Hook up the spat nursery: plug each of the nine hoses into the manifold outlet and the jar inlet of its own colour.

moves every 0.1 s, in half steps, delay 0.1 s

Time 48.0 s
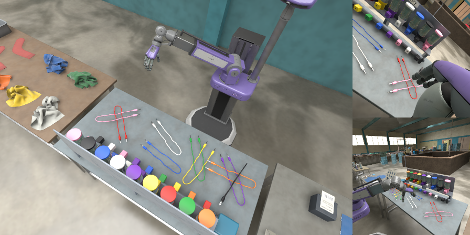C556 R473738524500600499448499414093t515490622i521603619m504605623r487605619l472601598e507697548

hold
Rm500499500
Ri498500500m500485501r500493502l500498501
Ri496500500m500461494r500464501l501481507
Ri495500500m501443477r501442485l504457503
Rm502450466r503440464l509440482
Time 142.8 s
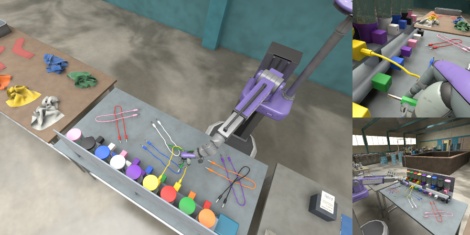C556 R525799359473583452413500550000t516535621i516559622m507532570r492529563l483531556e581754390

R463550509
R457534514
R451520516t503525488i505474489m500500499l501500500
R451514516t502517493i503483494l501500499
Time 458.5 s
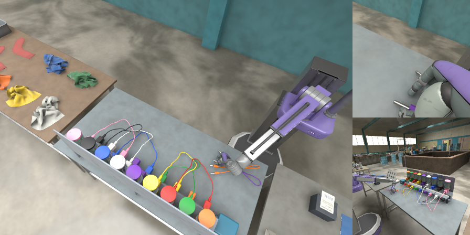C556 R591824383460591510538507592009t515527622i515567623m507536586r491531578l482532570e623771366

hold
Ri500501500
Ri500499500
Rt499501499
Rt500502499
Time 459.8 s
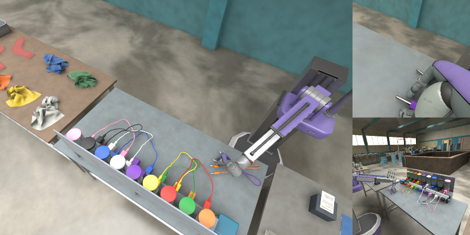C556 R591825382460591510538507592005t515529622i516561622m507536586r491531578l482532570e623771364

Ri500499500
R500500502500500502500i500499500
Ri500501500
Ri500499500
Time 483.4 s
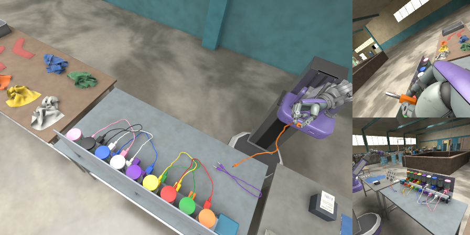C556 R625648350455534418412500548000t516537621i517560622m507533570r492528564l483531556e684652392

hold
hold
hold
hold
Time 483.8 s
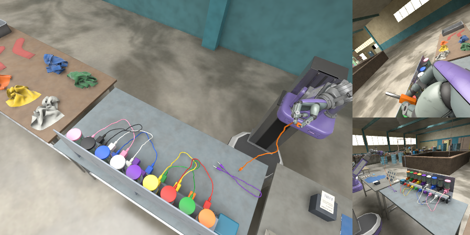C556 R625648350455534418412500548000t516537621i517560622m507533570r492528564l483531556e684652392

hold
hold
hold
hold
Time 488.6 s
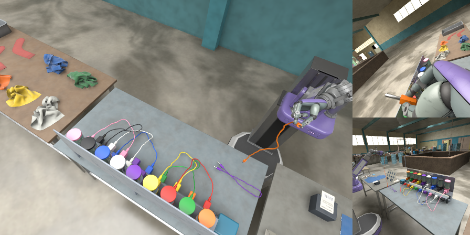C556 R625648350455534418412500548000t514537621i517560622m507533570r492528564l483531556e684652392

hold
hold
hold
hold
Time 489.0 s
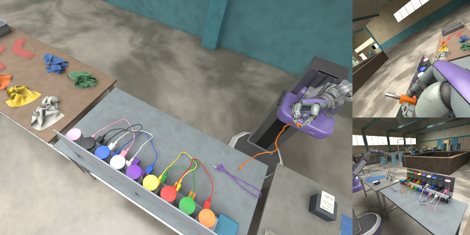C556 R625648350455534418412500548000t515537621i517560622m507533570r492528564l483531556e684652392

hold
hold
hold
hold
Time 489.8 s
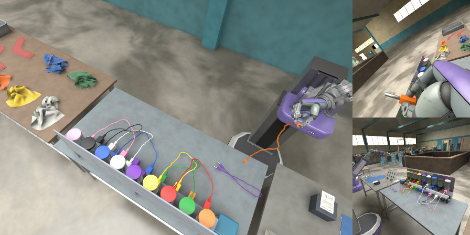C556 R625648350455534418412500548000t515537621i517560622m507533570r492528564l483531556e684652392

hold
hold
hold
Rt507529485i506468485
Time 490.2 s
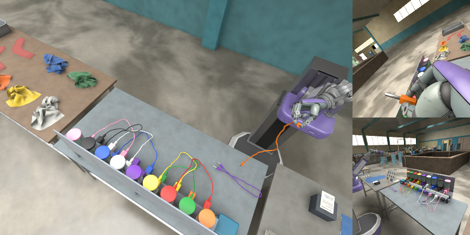C556 R625648350455534418412500548000t515537621i517560622m507533570r492528564l483531556e684652392

hold
hold
hold
hold
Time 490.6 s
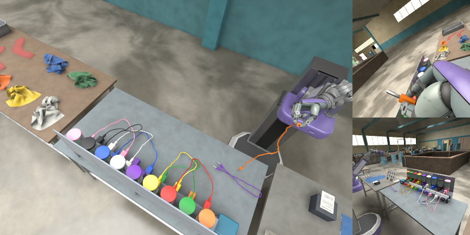C556 R625648350455534418412500548000t518536621i516559622m507533570r492528564l483531556e684652392

hold
hold
hold
Rt502530484
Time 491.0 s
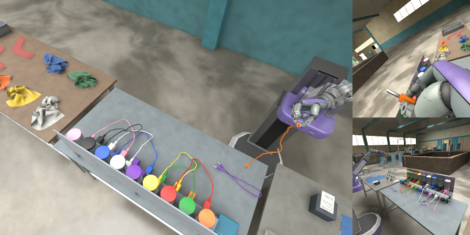C556 R625648350455534418412500548000t518536621i516559622m507533570r492528564l483531556e684652392

hold
hold
hold
R496500498
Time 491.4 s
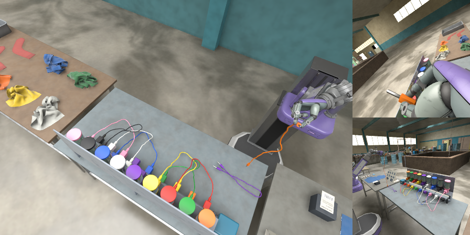C556 R625648350455534418412500548000t517536621i516559622m507533570r492528564l483531556e684652392

R491502491
R482506480
R476508472
R471510465
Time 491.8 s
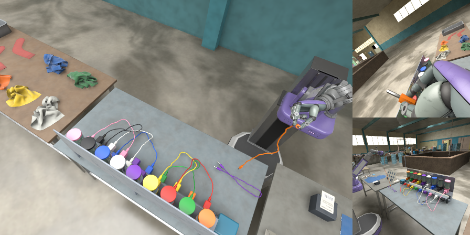C556 R623648348455534418412500548000t517536621i516559622m507533570r492528564l483531556e682652391

R469510461t502527487i505471487
R467508459500502500500t501518492i504479492m500500499
R465510459t500511496i502487496l500501500
R467510459
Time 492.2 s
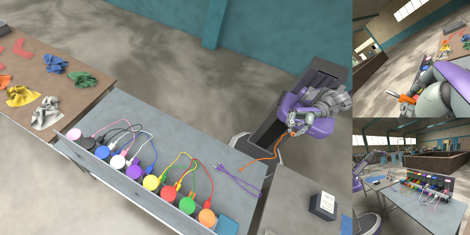C556 R617651340454534418413500549000t517536622i517560622m507533570r492528564l483531556e677653383

R467510459i502488496l500500501
R467510459t500513495
R467510459
R467510461
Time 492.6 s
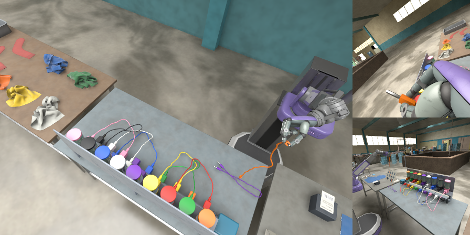C556 R610653331454534418413500549000t516535622i516560622m507533570r492528563l483531556e671654375

R467510461
R467512463
R469518467502500498500
R472532480504500498500
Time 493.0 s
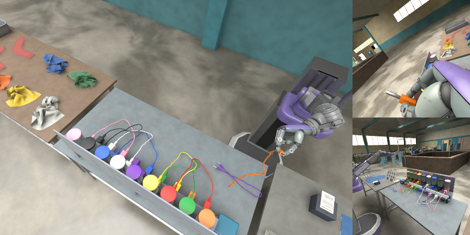C556 R603655323454534418413500549000t515535622i516560621m507533570r492528563l483531556e665655368

R473548492506500497500
R475570508506502495500
R476582520508502495500t502515495i502486496m501500500l501500501
R478590528510500495500t502513496i502487497
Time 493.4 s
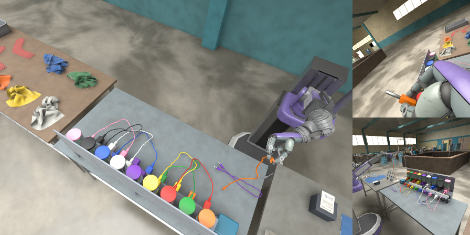C556 R597665320454538419413500549000t515535622i516560621m507533570r492528563l483531556e660662365

R477596534513500493500t502516494i503483495
R476602542515500491500t502519492i503479493
R476606550517500489500t503524489i504477491m499500500
R475608556519500490500t503527487i505474489
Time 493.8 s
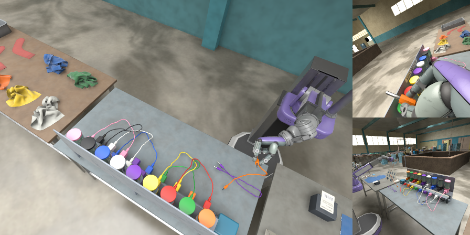C556 R593684327456546423413500550000t516535622i516559622m508533570r492528564l483531556e656675370

R477608556519500490500t504530484i506470486
R477610556519500490500t504531483i506469485
R479610554519500490500
R480612552519500490500
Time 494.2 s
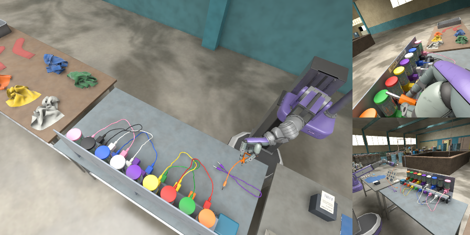C556 R588707338460558429413500549000t516536622i516559622m507533570r492528564l483531556e652689377

R484614547519500490500
R484616545521502488500
R485616539521502488500
R480616524519500490500
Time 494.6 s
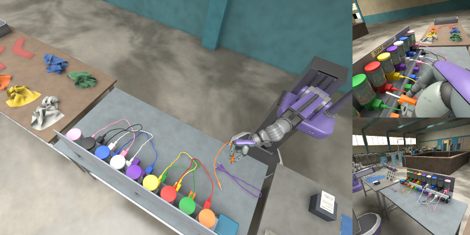C556 R585731347465569437413500549000t516536622i516559622m507533570r492528564l483531556e648704383

R473614506517500491500
R465612483515502491500
R461610467515502491500
R457608456513500493500
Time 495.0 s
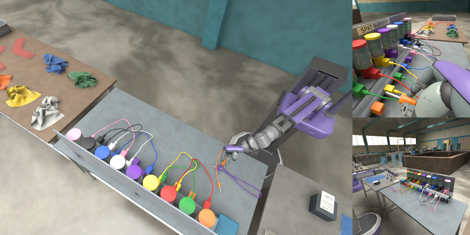C556 R580754349469578446413500550000t516536622i516559622m507533570r492528564l483531556e641719381

R458608454510500495500
R465606459508500497500
R475608468506500497500
R484606479
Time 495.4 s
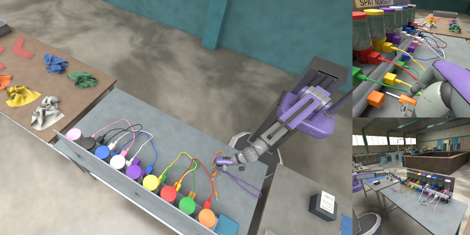C556 R572777341472583452413500550000t516536622i516559622m507533570r492528564l483531556e631736369

R489604485502502498500
R491600489
R487594493
R478578500
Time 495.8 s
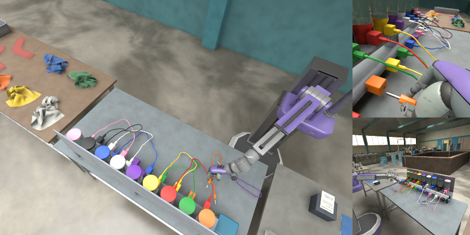C556 R569798337473584453414500550000t516536622i516559622m507533570r492528564l483531556e627753364

R467558505
R459538509
R455526510t504527486i505472487
R457514508t503519492i503480493l501500500
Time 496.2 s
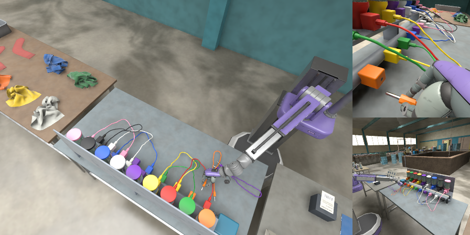C556 R563812337473584454414500550000t516536622i516559622m507533570r492528564l483531556e621765364

R461508507t502512496i502488497m500500499
R474502504
R484498501
Rt501514495
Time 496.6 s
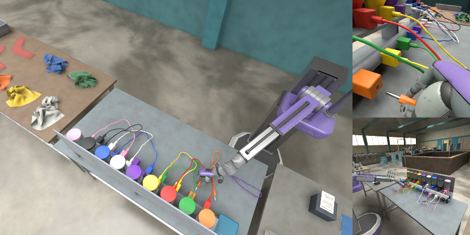C556 R555814338473584454414500550000t516535622i517559622m507532569r492528564l483531556e614767365

hold
R500498502
hold
hold
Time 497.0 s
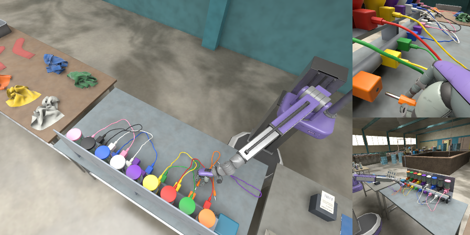C556 R554814338473584454414500551000t516534622i517559622m507532569r492528564l483531556e613767364

R498496496502498500500
R493496489504498498500
R489496487504498496500
R489496487504500498500t502515494i501489497m500500501l500500501
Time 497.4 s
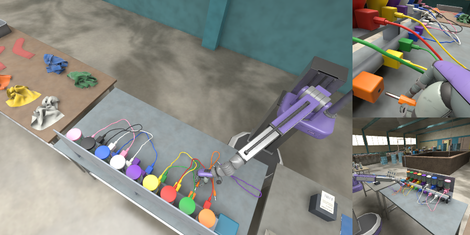C556 R553814337474585455413500550000t516534622i517559622m507532569r492528564l483531556e612767363

R491498489
R493498487502500500500
R493498487
R495496488t501519493i502488496
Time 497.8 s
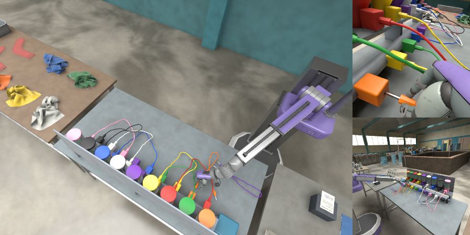C556 R551814334475586456413500550000t516534622i517559622m507532570r492528564l483531556e609766360

R497498492t501522492i502485495
hold
hold
hold
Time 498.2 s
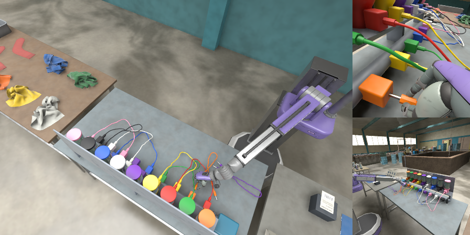C556 R550814333475586456413500550000t514537622i516561622m507532570r492528564l483531556e608766358

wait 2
R502496502
hold
R502496502
hold
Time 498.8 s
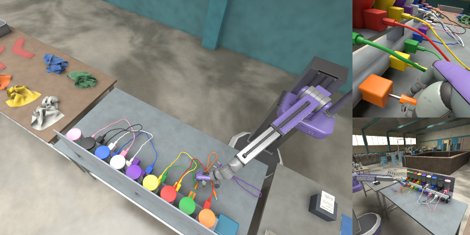C556 R550814333475586456413500550000t514537622i516561622m507532570r492528564l483531556e608766358

hold
R498496498500502500500t503522491i503481494
R497496492500504500500t503523491i503480494
R495498488500508500500
R495498488498512500500
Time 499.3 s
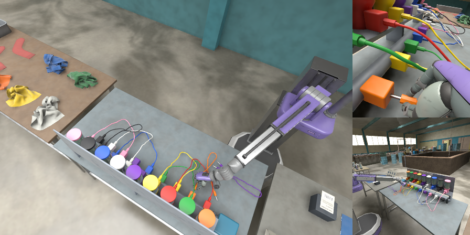C556 R550814332474587457414500551000t513537622i516561622m507532570r492528564l483531556e608766357

R495498486498514500500t506528487i505475491
R497498484500514500500t507532484i505471488
R498498482500514500500t509536480i506468485
R499500486500510502500t511539477i508464482
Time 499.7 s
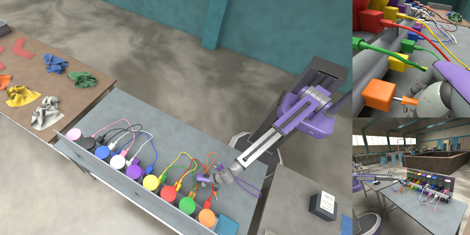C556 R549813330470586459419500559000t510537622i516560622m507532570r492528564l483531556e608766352

R499500492500502500500t511542474i508460478
R498498498500494500500t512543472i509458476
R498498504500486500500
R499500508500482500500
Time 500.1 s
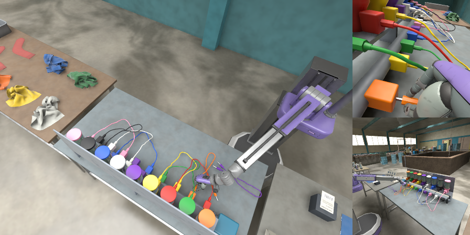C556 R549813329470586460420500560000t510538622i516560622m507532570r492528564l483531556e607766350

hold
R502500504500494500500
hold
hold
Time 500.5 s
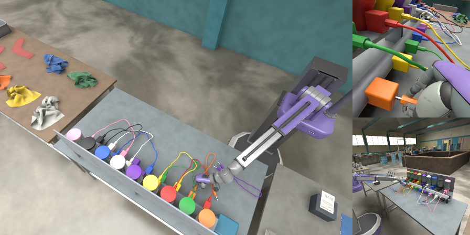C556 R549814330473586458416500554000t512537623i516560622m507532570r492528564l483531556e607766353

R502498504498500500500t509542474i508461479m500500499
R502498504498500502500t508535481i506468485l501500500
Rt506528487i504476491
R501500506502500500500t505521492i502483495
R505500510500498498500t504517494i501487496
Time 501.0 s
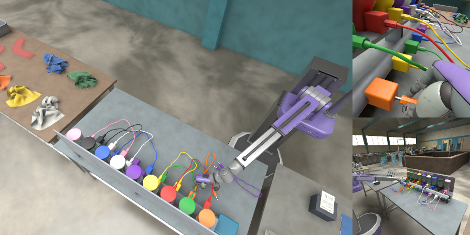C556 R549814330472586457416500554000t512537623i517560622m507532570r492528564l483531556e608766354

R507500517498496500500t503515495i501490497
R510502523496496502500t503514495i501492498m500500501r499501499l501500502
R512502527496494504500t502512496i501493498m500500502r499501500l501500503
R512502527496494502500t500511497i501494499m500500504r499501502l501500504
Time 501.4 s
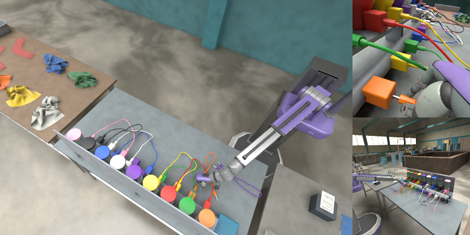C556 R550814331473585456415500552000t515536624i516561622m507532570r492528563l483531556e609767357

R508502523496494502500t499510497m500501505r500501503l500500505
R505502514496496502500t499509497i501494499m500501506r500501503l500500505
Rm500501505r500500503l500501505
Ri500495499m500501504r500500503l501501504
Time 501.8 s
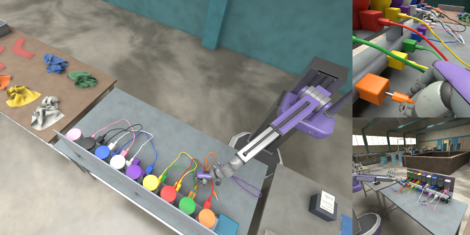C556 R551815335473584452413500549000t517536624i516561622m507533575r492530568l483531560e610768362

Rt498509497m500501503l501501504
Ri500496499m500501503r499500502
hold
Rm500500502l500500502
R500498502t498508497
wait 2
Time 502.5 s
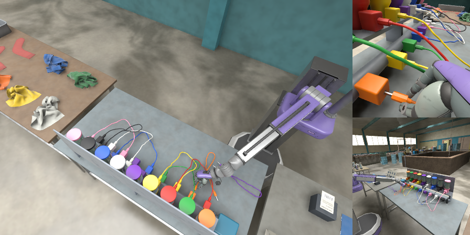C556 R551815335473583452413500549000t517535624i516561622m507534582r491530573l482531565e611768362

hold
Rr500501500
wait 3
R502498504498500502500t499506498i501497499
Rt499502500i500499500
R502498504t500499500i499500500
R502498504i499500500
